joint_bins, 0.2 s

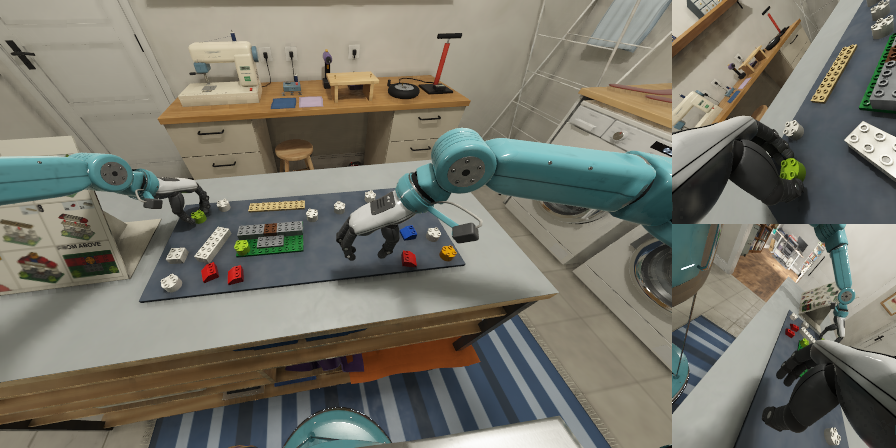R joints 95 51 -86 122 94 -56 -11, 411 -99 962, 0 0 -100, 18 98 0, 42, tips 15 18 124, 24 75 125, 7 75 125. L joints -64 137 44 75 118 -25 -7, 639 311 892, 0 0 -100, -91 41 0, 30, tips 15 -23 124, 24 -67 125, 6 -70 125. Torso joints 263. Base. Head -7 47. Camera 165 -9 1317, 68 -8 -73, -12 -99 0

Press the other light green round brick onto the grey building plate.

128 128 128 128 128 128 128 112 128 128 128 128 128 128 128 128 128 128 128 128 128 128 128 128 60 128 125 128 128 130 128 128 130 128 128 128 128 128 128 128
